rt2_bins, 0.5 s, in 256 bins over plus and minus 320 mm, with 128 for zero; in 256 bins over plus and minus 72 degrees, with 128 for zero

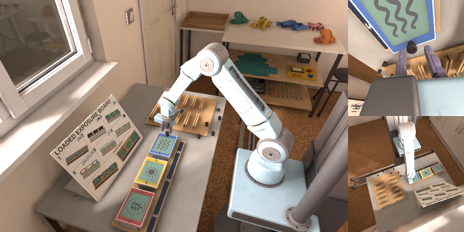R 537 -117 826, 1 0 -100, 98 -18 1, 35. Base. Camera 244 689 1665, 24 -72 -65, -95 -30 -1

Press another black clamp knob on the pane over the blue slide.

0 110 109 136 128 128 128 130 128 128 128
